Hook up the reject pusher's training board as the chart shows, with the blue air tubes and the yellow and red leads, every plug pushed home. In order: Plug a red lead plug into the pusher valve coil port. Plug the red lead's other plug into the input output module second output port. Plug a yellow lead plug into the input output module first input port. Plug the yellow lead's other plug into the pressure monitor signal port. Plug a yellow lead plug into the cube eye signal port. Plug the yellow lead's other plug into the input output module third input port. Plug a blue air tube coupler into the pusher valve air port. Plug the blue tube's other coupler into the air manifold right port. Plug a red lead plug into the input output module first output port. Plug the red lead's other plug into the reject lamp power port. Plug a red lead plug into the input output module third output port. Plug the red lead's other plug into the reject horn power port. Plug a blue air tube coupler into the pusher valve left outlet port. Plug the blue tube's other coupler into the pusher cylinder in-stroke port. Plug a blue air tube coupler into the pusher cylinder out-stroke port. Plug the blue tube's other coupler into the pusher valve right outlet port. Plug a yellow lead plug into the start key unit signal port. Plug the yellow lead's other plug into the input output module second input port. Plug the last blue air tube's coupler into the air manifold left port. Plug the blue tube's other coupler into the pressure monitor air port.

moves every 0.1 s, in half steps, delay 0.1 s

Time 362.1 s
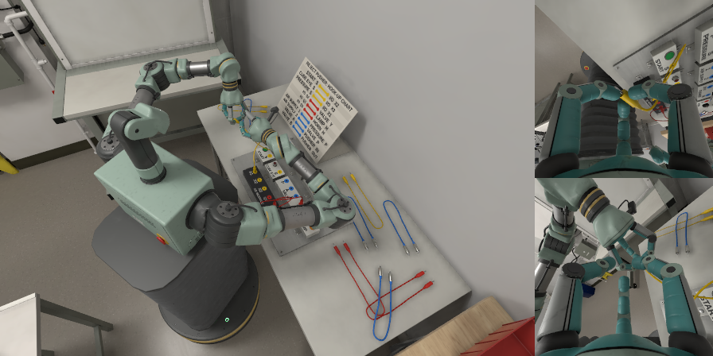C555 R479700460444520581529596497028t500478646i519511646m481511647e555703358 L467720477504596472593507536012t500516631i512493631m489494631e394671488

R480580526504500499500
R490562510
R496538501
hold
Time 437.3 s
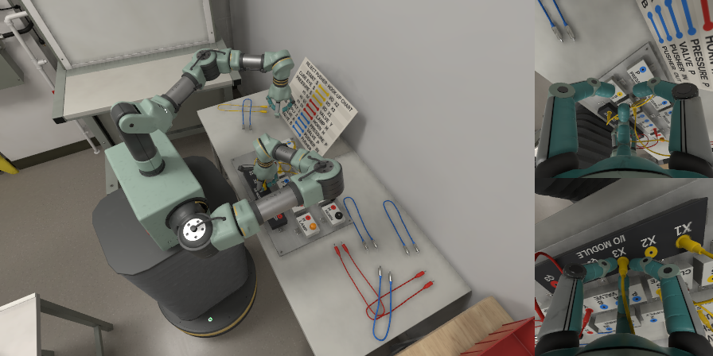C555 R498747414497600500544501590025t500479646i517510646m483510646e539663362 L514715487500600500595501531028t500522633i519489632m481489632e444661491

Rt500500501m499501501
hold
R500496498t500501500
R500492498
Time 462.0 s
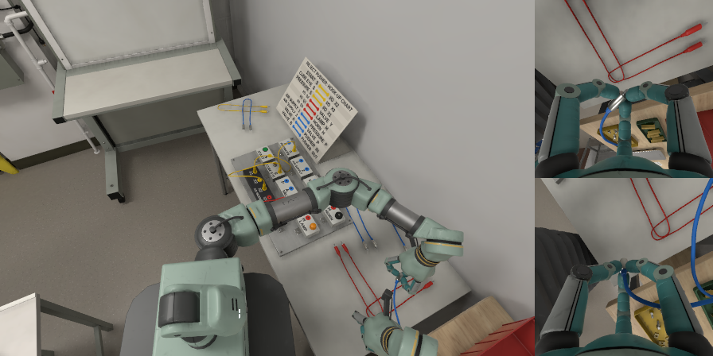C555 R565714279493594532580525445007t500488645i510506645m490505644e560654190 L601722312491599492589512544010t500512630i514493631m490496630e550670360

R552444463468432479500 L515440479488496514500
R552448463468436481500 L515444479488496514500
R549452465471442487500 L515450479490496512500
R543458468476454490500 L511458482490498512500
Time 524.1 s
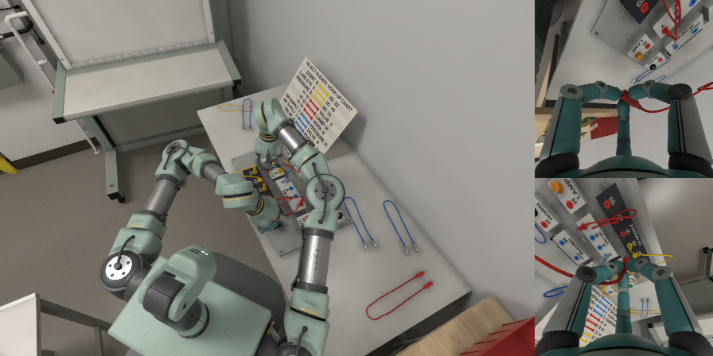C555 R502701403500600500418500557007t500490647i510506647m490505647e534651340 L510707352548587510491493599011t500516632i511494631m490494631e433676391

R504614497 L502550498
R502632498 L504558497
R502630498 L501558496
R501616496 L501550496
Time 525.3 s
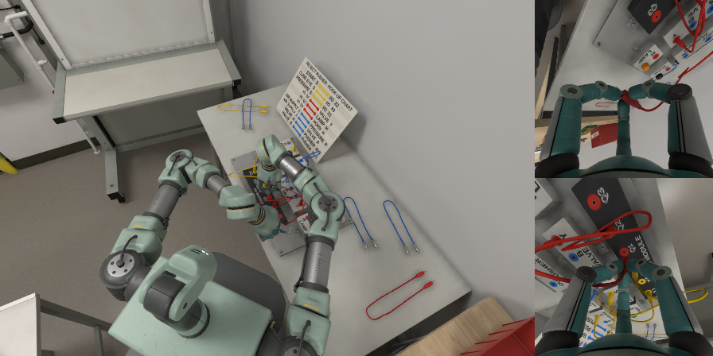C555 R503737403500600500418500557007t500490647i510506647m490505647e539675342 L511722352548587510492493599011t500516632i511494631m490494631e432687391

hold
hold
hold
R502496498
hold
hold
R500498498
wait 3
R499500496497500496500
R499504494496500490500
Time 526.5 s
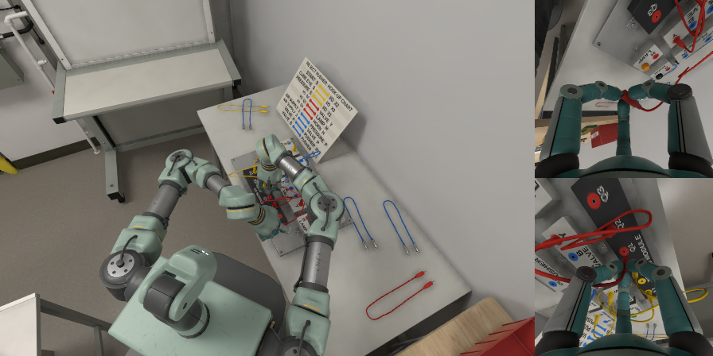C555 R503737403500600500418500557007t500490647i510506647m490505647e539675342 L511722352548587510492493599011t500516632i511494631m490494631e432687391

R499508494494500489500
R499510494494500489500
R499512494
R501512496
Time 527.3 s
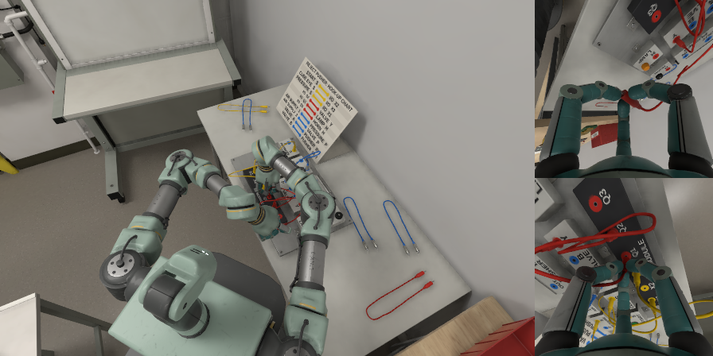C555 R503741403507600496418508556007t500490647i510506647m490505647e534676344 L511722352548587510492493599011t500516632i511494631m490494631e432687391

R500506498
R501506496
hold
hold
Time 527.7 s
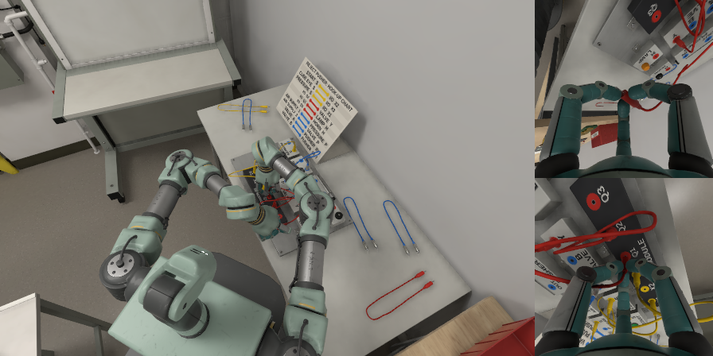C555 R503742403507600496418508556006t500491647i510506647m490505647e533677344 L511722352548587510492493599011t500516632i511494631m490494631e432687391

R501502496
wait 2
R501504496
R501506496
R501510496
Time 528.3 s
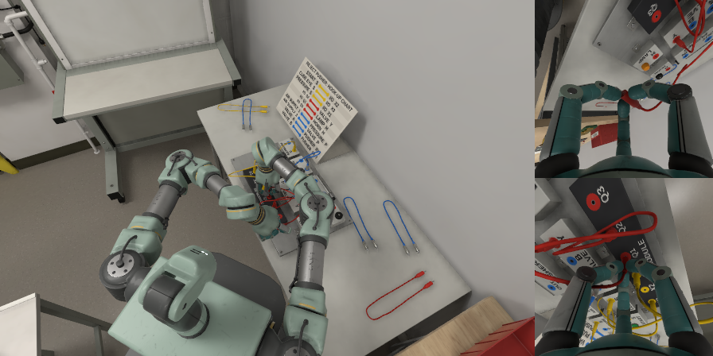C555 R503743403507600496418508556006t500491647i510506647m490505647e534677344 L511722352548587510492493599011t500516632i511494631m490494631e432687391

R501510496
R501508496
hold
hold
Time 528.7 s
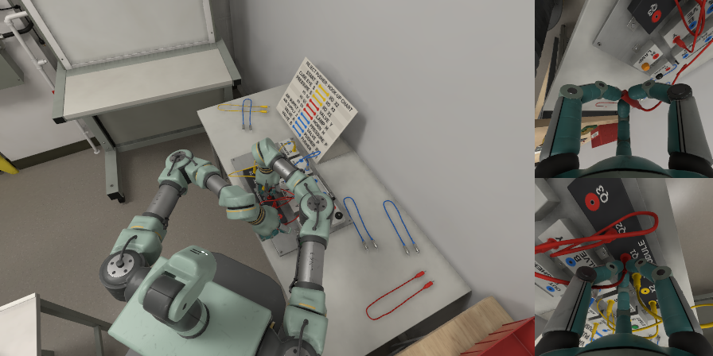C555 R503744403507600496418508556006t500491647i510506647m490505647e534678344 L511722352548587510492493599011t500516632i511494631m490494631e432687391

R501500496
R501498496
Rt500499500i500500499m500501500
Rt500496500i502501500m498502500
Rt500494500i503502500m497503500
Ri503502500m497503500
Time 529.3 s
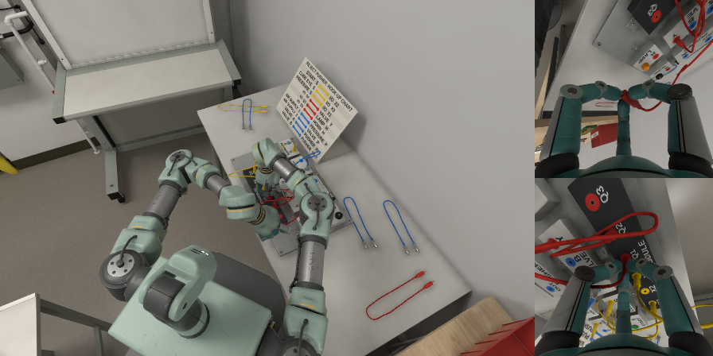C555 R503744403507600496418508556009t500488647i511507647m489506646e534678344 L511722352548587510492493599011t500516632i511494631m490494631e432687391

Rt500497500m497502500
Rm499501500
R501500496503500504500
R502506498505500507500
R501510496506500511500
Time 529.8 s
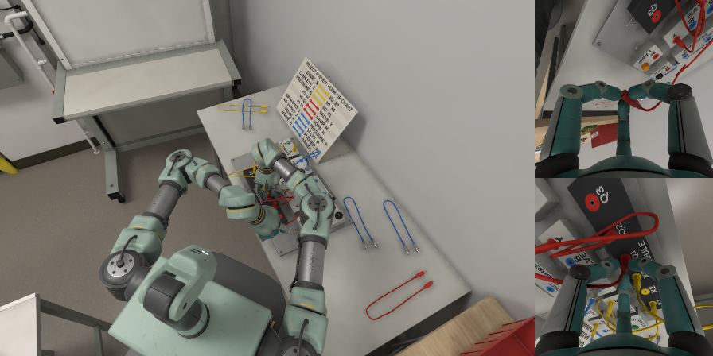C555 R503744403507600496418507556016t500484647i514508646m486508646e534678344 L511722352548587510492493599011t500516632i511494631m490494631e432687391

R501512496506500511500
R501508496
R499504496503500506500
hold
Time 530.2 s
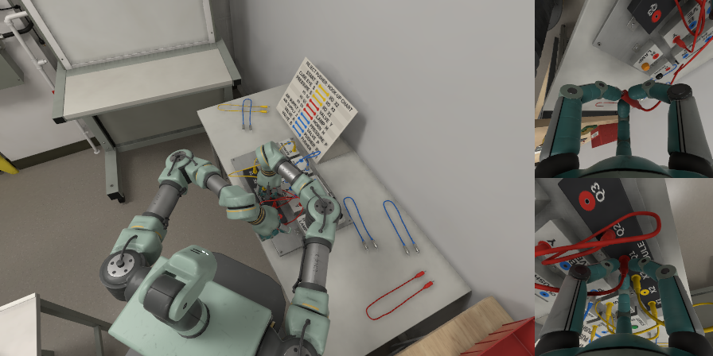C555 R503746403501600500418501557016t500484647i514508646m486509646e538681342 L511722352548587510492493599011t500516632i511494631m490494631e432687391

hold
hold
Rt500504500i497498500m503498500
Rt500505500i496497500m504497500
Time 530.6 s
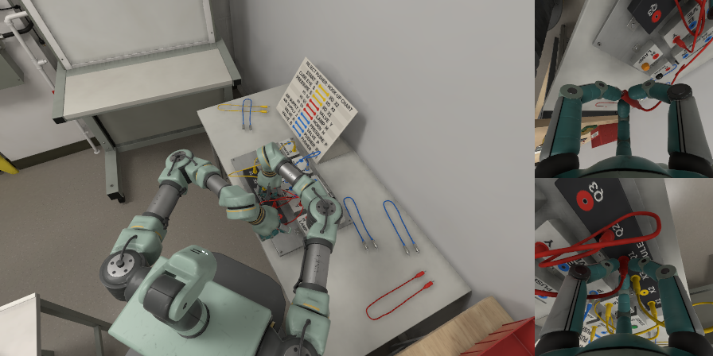C555 R503746403500600500418500557016t500484647i514508646m486508646e539681342 L511722352548587510492493599011t500516632i511494631m490494631e432687391

Rt500501500i499499500m501499500
Rt500508496i490494495m510494495
Rt500517491i480489487m520488487
Rt500520489i476486483m524486483
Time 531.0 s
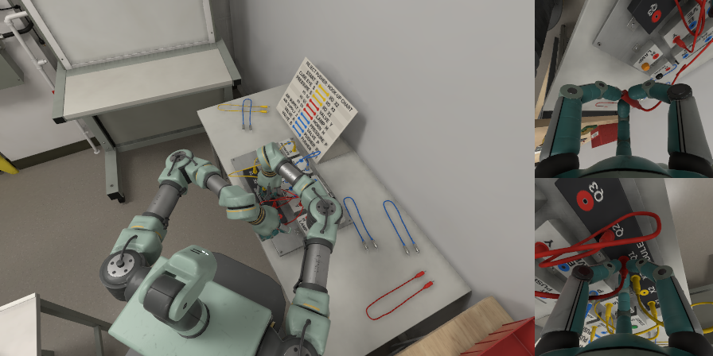C555 R503746403500600500418500557008t500488646i510506646m489506646e539681342 L511722352548587510492493599011t500516632i511494631m490494631e432687391

Ri478487484m522487484
Rt500512494i485491491m515491491
Rt500511495i487492492m514492492
Rt500510495i488493492m513492492
Ri488493493m513493493
R500500498t500509496i489494494m511493494
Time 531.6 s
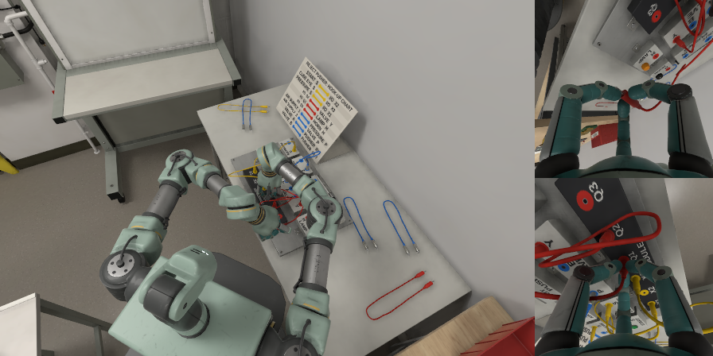C555 R503746403500600500418500557008t500488646i510506646m490506646e539681342 L511722352548587510492493599011t500516632i511494631m490494631e432687391

R500504498i490494494
R500510498m511494494
R501514496
R501518496i489493493m512493493
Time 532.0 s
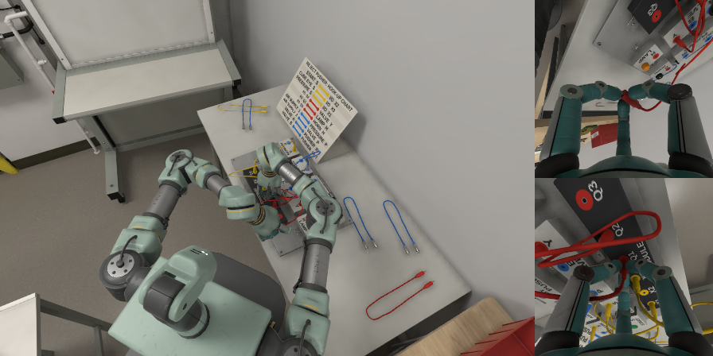C555 R503746403500600500418500557008t500488646i510506646m489506646e539681342 L511722352548587510492493599011t500516632i511494631m490494631e432687391

R501522496t500510495i488493493m513492492
R502522498t500511495i487492493m514492492
Rt500512494i486492492m515492491
Ri485491491m516491491
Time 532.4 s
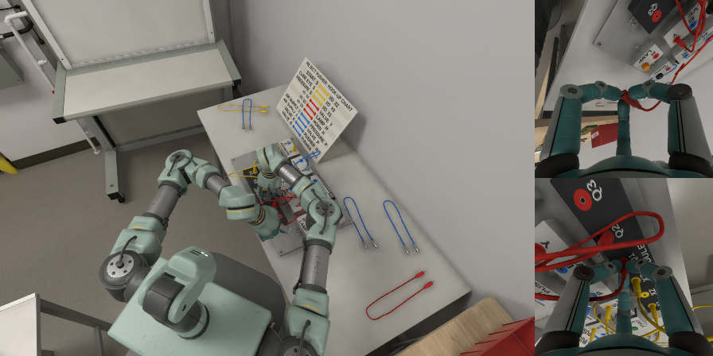C555 R503748403500600500418499557007t500489646i510506646m490506646e539682342 L511722352548587510492493599011t500516632i511494631m490494631e432687391

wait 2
R501506496
R501500496m515491491
R501498496t500507496i491495494m510494494
Rt500497499i501501499m499500499
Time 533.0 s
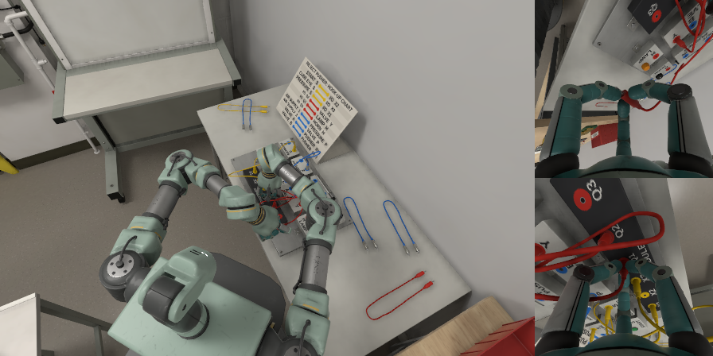C555 R503748403500600500418500557007t500489646i510506646m490506646e539683342 L511722352548587510492493599011t500516632i511494631m490494631e432687391

Rt500490500i509505501m492505501
Rt500489501i510506502m490506501
Rt500492501i509505501
Rt500497500i504502500m496502500
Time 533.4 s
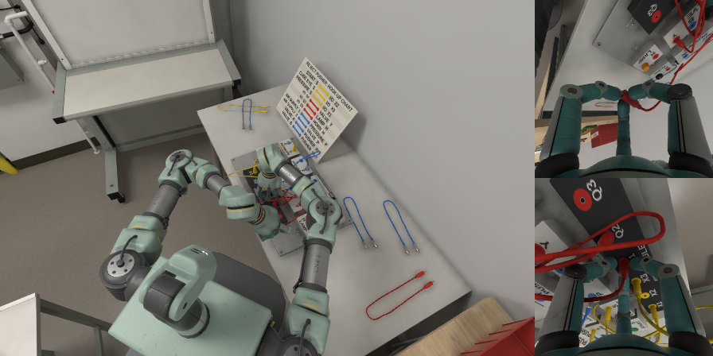C555 R503748403500600500418500557026t500478647i518510647m482510647e539683342 L511722352548587510492493599011t500516632i511494631m490494631e432687391

R500496498i501500500
hold
hold
R499492496i499500500
R499480496
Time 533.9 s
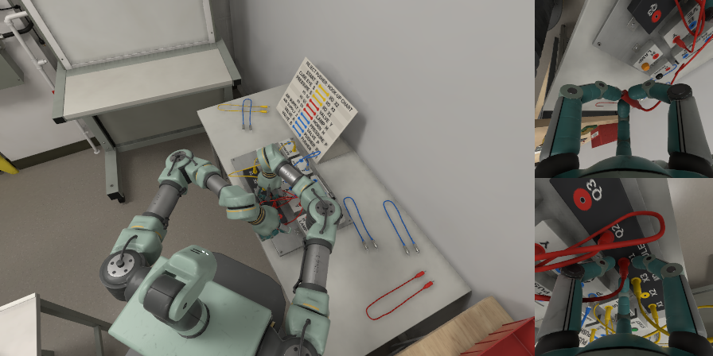C555 R503748403500600500418500557030t500477646i520511647m480511646e539682342 L511722352548587510492493599011t500516632i511494631m490494631e432687391

R501462496
R501436496
R501412496
R503384493
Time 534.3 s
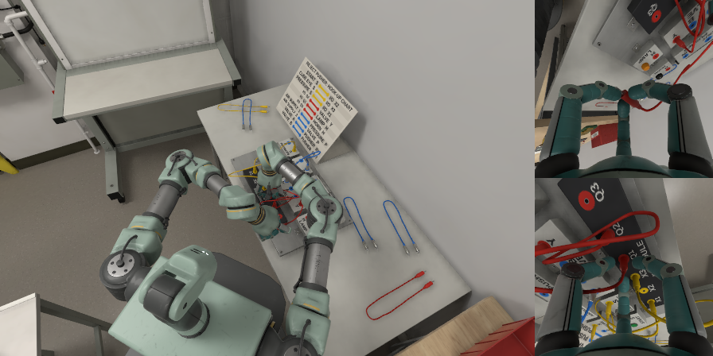C555 R503744403500600500418500557030t500477646i519511647m480511646e539679342 L511722352548587510492493599011t500516632i511494631m490494631e432687391

R508364486500500502500
R521360470496498513500
R536368449491496528500
R550388435488494547500
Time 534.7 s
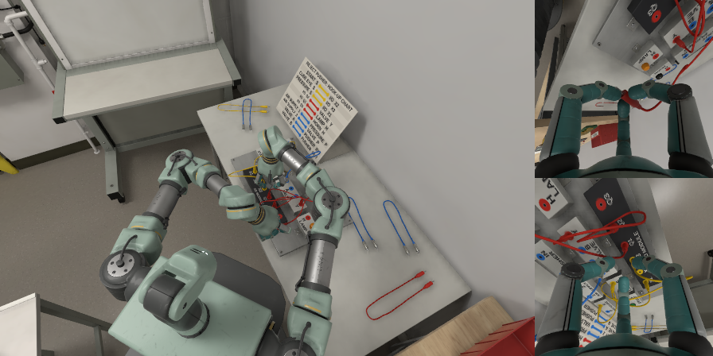C555 R504723401498600500417498556030t500477646i519511647m480511646e542666341 L511722352548587510492493599011t500516632i511494631m490494631e432687391

R557408427484492560500
R560426425483490568500e607528447
R558438423482488572500
R555450420483488576500
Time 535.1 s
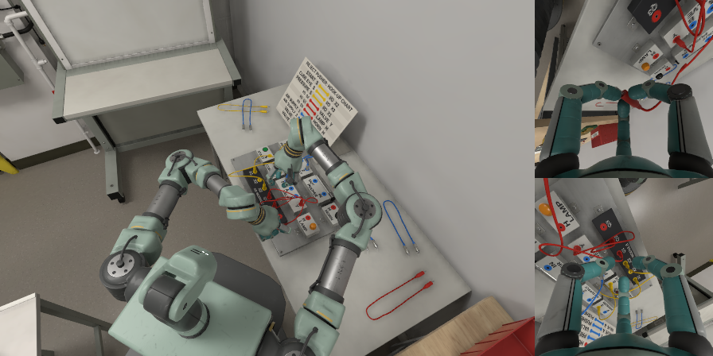C555 R511707390469595492419478554030t500477646i519511647m480511646e559663332 L511722352548587510492493599011t500516632i511494631m490494631e432687391

R555458418485490578500
R554470414485492578500
R551480408486492575500
R546502399487492569500
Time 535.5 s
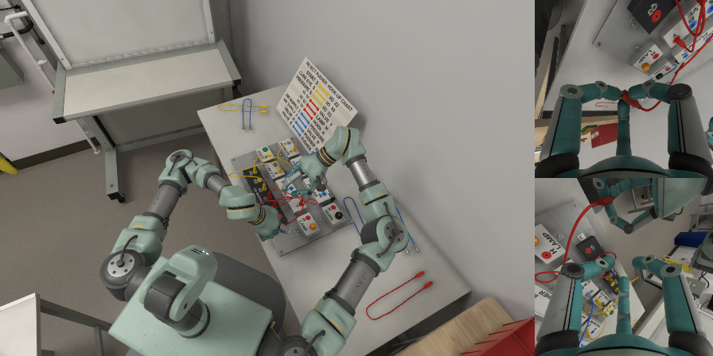C555 R520699377433572481431450553030t500477646i519511647m480511646e575674321 L511722352548587510492493599011t500516632i511494631m490494631e432687391

R535524397490494559500
R513554411492496538500
R493572434
R485576462
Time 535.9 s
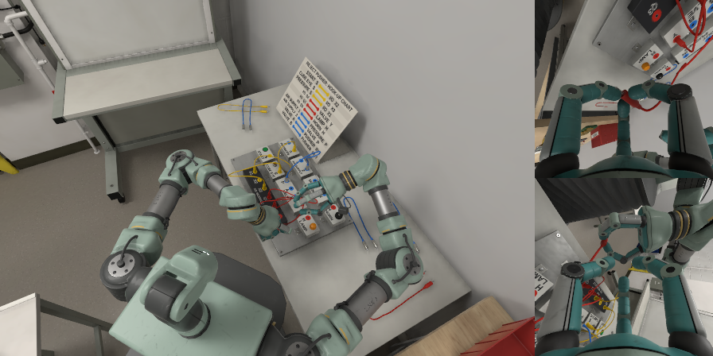C555 R526701361413543475451432554030t500477646i519511647m480511646e586691307 L511722352548587510492493599011t500516632i511494631m490494631e432687391

R487564482
R493542495500500500500
R496522499
R498508498
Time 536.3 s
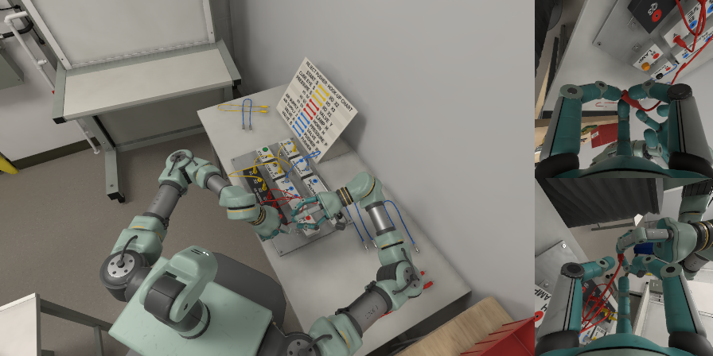C555 R524712356412541474452431554030t500477646i519511647m480511646e587699302 L511722352548587510492493599011t500516632i511494631m490494631e432687391

hold
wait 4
R496496499
R496496501
hold
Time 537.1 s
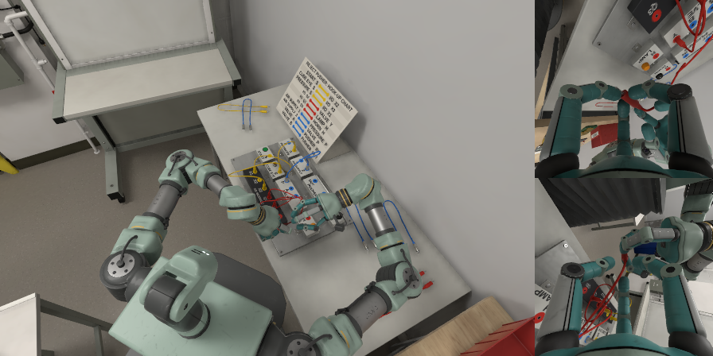C555 R524713356412541475452431554030t500477646i519511647m480511646e587699302 L511722352548587510492493599011t500516632i511494631m490494631e432687391

hold
R496498499
hold
hold
R485502494
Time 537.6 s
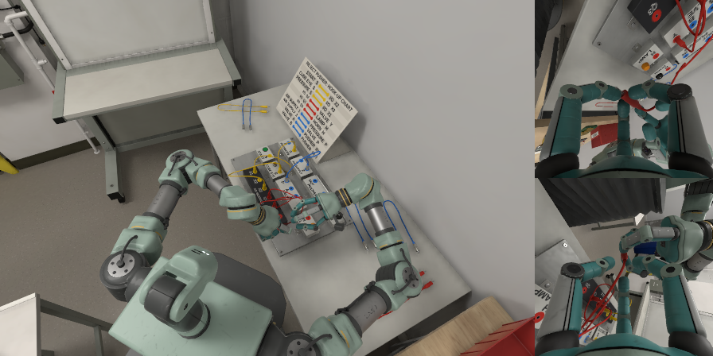C555 R524713357412541475452431554030t500477646i519511647m480511646e587699303 L511722352548587510492493599011t500516632i511494631m490494631e432687391

R474506490502500498500
R461514486501502496500
R455516485
R459516487
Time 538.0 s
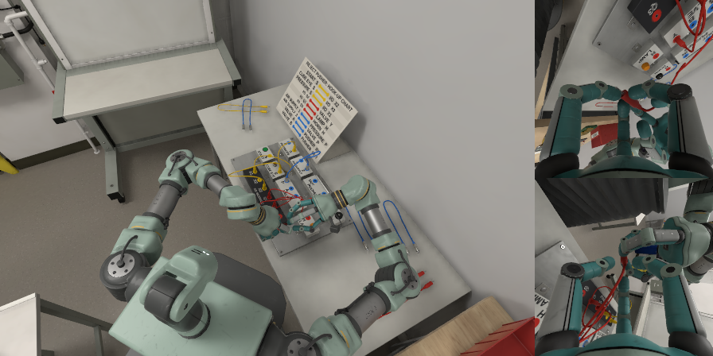C555 R520715355413542475452431554030t500477646i519511647m480511646e587701302 L511722352548587510492493599011t500516632i511494631m490494631e432687391

R468512489
R481504493
hold
Rm501500500 Lt500493495
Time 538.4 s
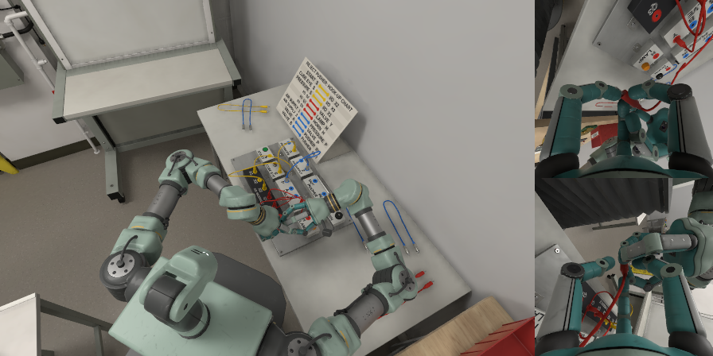C555 R515717354413542476451432554030t500477646i519511647m480511646e586704302 L511722352548587510492493599011t500515632i511493631m490494631e432687391

Rt500504500i496498500m503499500 Li498506497m501506498
Rt500512500i490494500m510495500 Lt500492494i497507496m502506497
Rt500505500i497498500m504499500 Lt500493495i499505498m500505499
Rt500507497i489494495m511494496
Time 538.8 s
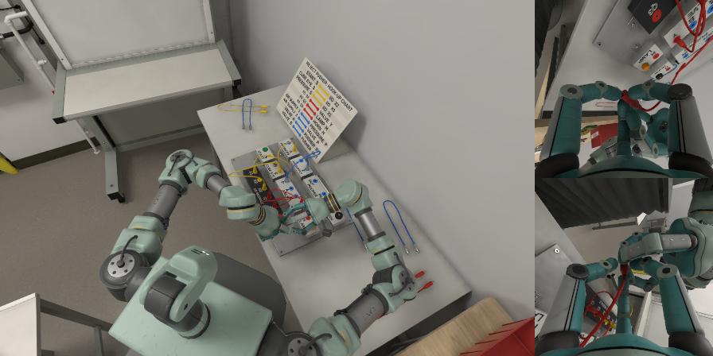C555 R515717354413542476452432555017t500484647i514508647m485508647e586704302 L511722352548587510491493599011t500516631i511494631m490494631e432687391

Rt500503500i496498500m503499500
Rm503499501 Lt500492495
Rt500501499i497498498m504498498
Rt500511493i483490488m517490489
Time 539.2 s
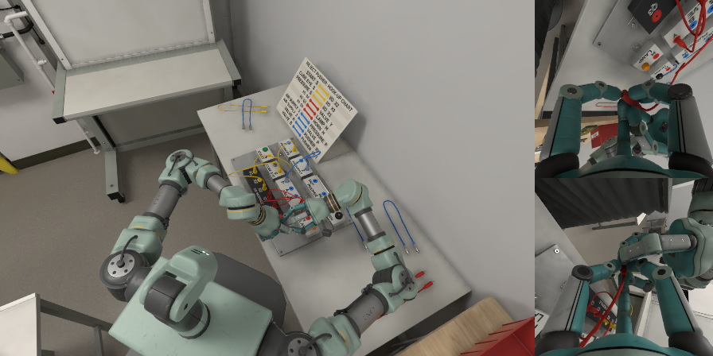C555 R515717354413542476452432555011t500487647i511506647m488507647e586704302 L511722352548587510492493599011t500516631i511493631m490494631e432687391

Rt500520487i473485478m527485479
Rt500521486i472484476m528484477
R498498498t500521486i471484475m529484475
Rt500521486i471484475m530484475
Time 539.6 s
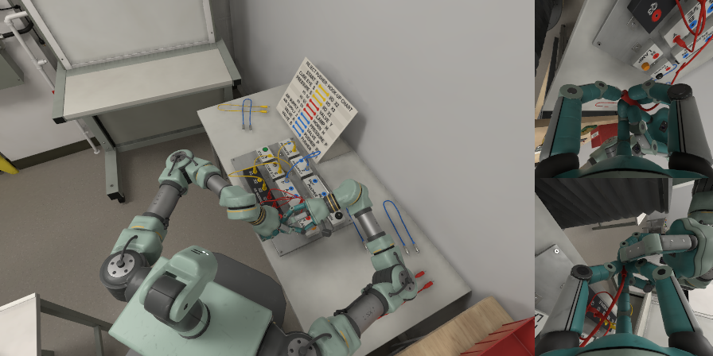C555 R515717354413542476452432555007t500489644i509505645m489506645e586704302 L511722352548587510492493599011t500515631i511493631m490494632e432687391

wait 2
Lt500496497i499503499m500503499
Lt500500501i499500500m501500500
Lt500502500i501499500m499499500
Lt500503500i503499500m497499500
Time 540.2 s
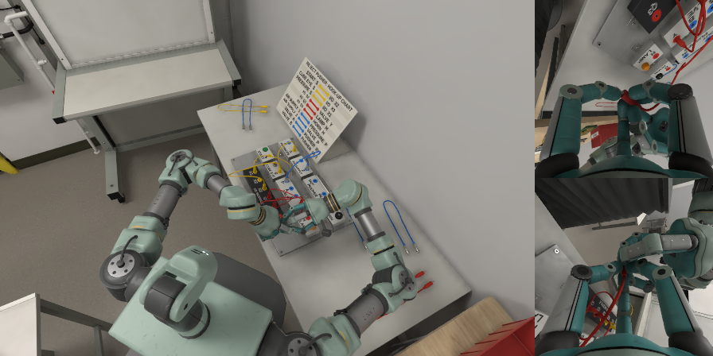C555 R515717354413542476452432555006t500489644i509505645m490506645e586704302 L511722352548587510492493599012t500516632i511493631m490493632e432687391

Lt500503500i504499500m496499500
Lt500505500i507497500m492496500
Lt500503500i508496501m492496500
Li505497501m493497500
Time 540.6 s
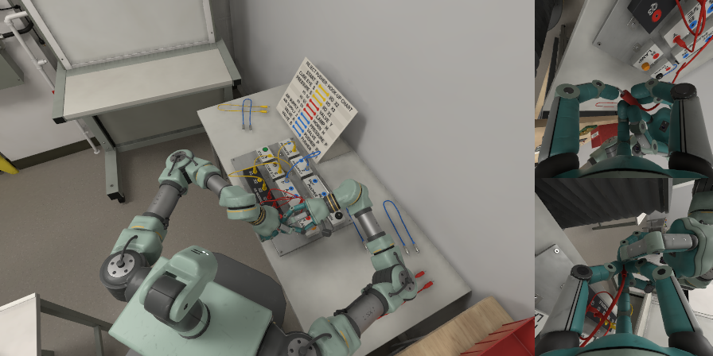C555 R515717354413542476452432555006t500489644i510505645m490506645e586704302 L511722352548587510492493599020t500520632i515491631m486491632e432687391

Ri470485475 Lt500501501i502499501m497499501
Lm500500501
R502496500 L493500497
R513490502 L485504494
R523482506504498499500 L471508495
